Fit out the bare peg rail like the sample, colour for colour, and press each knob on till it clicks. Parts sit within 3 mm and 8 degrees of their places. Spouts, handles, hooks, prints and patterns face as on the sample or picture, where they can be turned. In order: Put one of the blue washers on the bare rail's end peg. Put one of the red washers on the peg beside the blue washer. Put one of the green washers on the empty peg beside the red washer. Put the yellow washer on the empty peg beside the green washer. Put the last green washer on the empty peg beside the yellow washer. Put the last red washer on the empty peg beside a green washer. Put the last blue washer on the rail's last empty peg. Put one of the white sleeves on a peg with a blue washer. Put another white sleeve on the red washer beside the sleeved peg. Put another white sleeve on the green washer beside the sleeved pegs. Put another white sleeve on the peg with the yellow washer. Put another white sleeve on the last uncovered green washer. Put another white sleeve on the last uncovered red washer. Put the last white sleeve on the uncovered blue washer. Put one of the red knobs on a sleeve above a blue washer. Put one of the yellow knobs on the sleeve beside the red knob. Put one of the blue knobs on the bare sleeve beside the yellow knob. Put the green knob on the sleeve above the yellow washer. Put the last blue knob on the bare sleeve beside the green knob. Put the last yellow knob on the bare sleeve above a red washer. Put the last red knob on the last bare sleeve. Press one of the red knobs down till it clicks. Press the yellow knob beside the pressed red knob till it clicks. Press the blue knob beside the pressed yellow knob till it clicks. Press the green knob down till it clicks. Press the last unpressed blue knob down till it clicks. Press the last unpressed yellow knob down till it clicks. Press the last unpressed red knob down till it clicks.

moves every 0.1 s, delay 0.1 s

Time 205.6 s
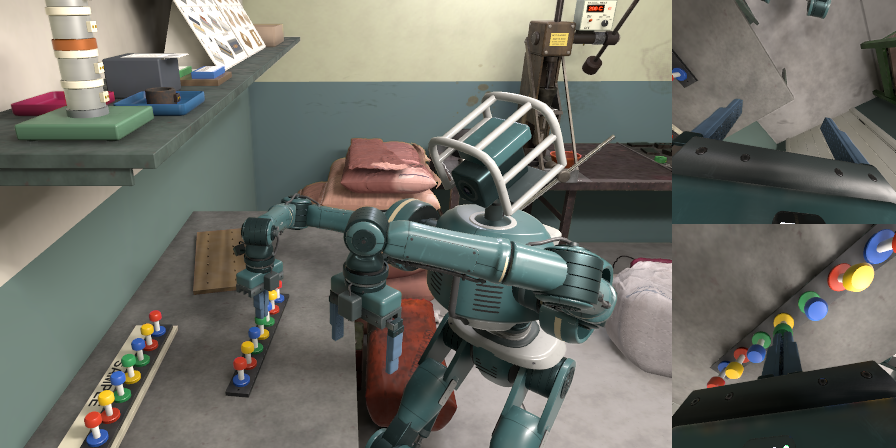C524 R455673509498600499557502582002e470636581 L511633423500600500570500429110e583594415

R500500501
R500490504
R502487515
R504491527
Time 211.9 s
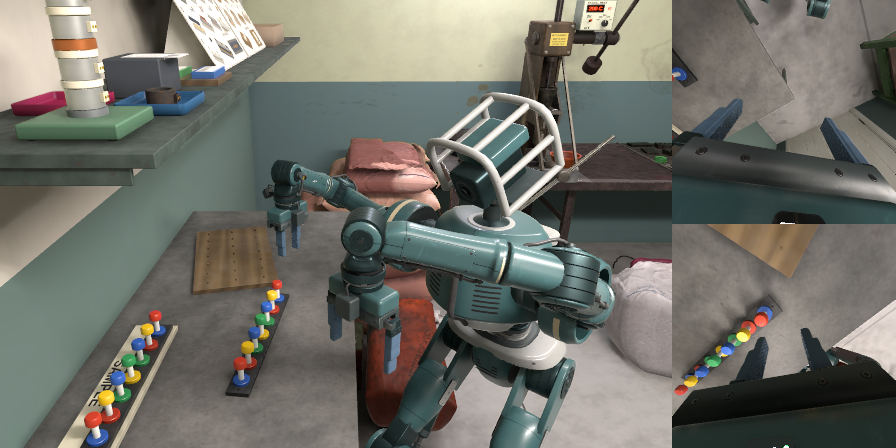C524 R469653558499600500557500582051e501633616 L510633423500600500570500429110e583594415

R509491508e513489505
R504496504
hold
hold
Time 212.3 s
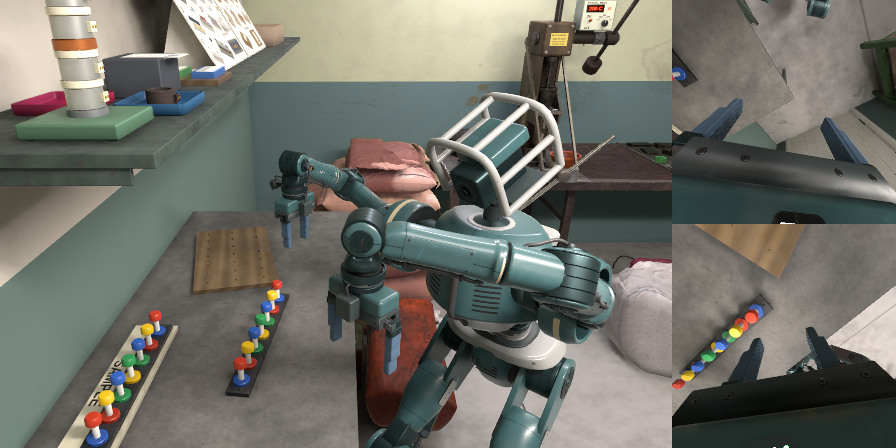C524 R472649562499600500557501582060e507628619 L510633423500600500570500429110e583594415

hold
hold
hold
R500501500
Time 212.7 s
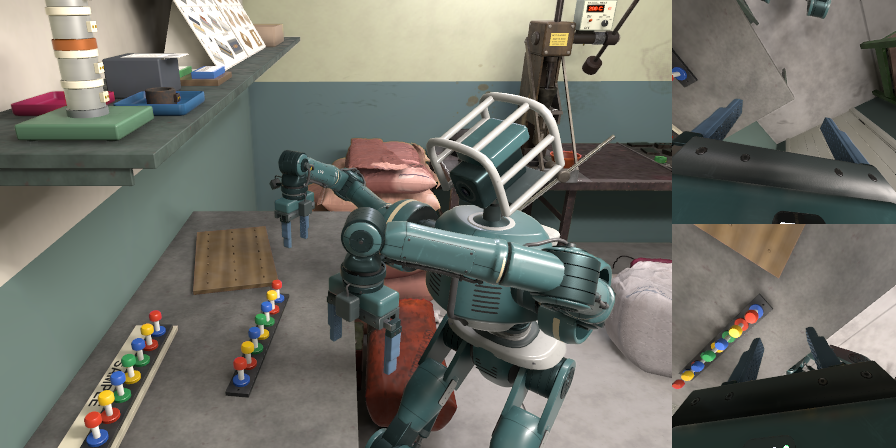C524 R472649562500600500557500582060e507628619 L510633423500600500570500429110e583594415

hold
hold
hold
hold
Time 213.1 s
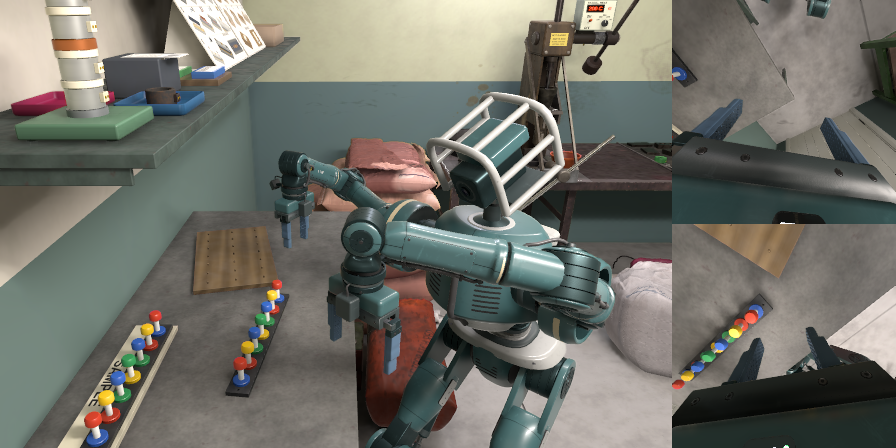C524 R472650562500600500557500582060e507628619 L510633423500600500570500429110e583594415

done
